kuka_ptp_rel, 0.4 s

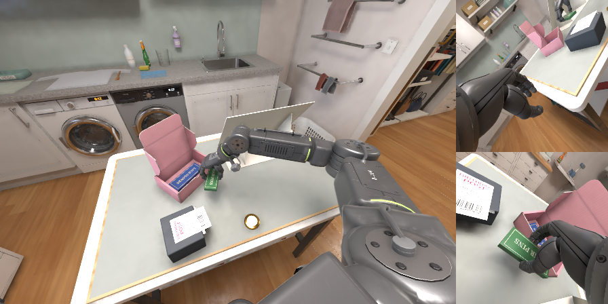R joints 62 57 -71 107 81 -54 -11, 504 -174 918, 0 -1 -100, 56 83 -1, 39, tips 12 12 104, 20 64 105, 5 64 105, -9 35 47, -18 35 43. L joints 86 115 -107 132 108 -26 -38, 347 352 951, 21 -15 -97, -79 55 -26, 28, tips 12 -19 105, 18 -60 105, 3 -60 105, -10 -60 103, -23 -62 91. Torso joints 726. Base. Head -28 42. Camera 126 -39 1403, 66 -35 -67, -47 -88 0

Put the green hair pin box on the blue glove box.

R: PTP_REL {A1 0.64, A2 -5.68, A3 0.10, A4 -1.01, A5 -15.72, A6 -3.86, A7 24.18}
R: GRIP(24.8)
L: GRIP(27.6)
